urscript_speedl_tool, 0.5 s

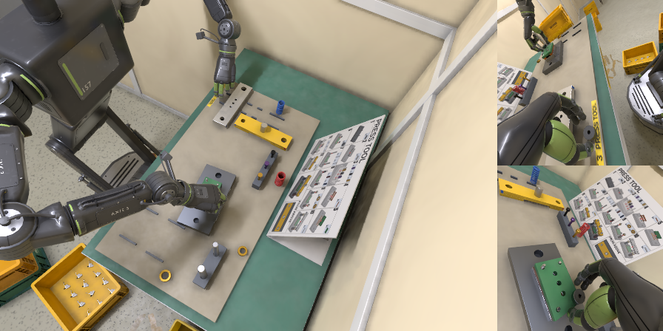R -68 886 333, -1 100 -1, 97 1 24, 37, tips 15 21 125, 24 73 126, 6 73 125, -10 41 66, -21 39 60. L -47 928 820, 0 100 1, 13 0 99, 36, tips 15 -21 125, 24 -72 126, 6 -72 125, -10 -40 66, -21 -39 60. Base. Camera 972, 6 88 46, 100 -7 0

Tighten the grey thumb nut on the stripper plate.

speedl(in_tool([-0.002, -0.001, 0.001, 0.00, -0.01, -1.16]), a=5) # right
rq_move(157) # right
set_thumb([0.000, 0.000, 0.000]) # right
set_index([0.000, 0.000, 0.000]) # right
set_middle([0.000, 0.000, 0.000]) # right
set_ring([0.000, 0.000, 0.000]) # right
set_little([0.000, 0.000, 0.000]) # right
speedl(in_tool([0.000, 0.000, 0.000, 0.00, 0.00, 0.00]), a=5) # left
rq_move(159) # left
set_thumb([0.000, 0.000, 0.000]) # left
set_index([0.000, 0.000, 0.000]) # left
set_middle([0.000, 0.000, 0.000]) # left
set_ring([0.000, 0.000, 0.000]) # left
set_little([0.000, 0.000, 0.000]) # left
set_base([0.000, 0.000, 0.000])
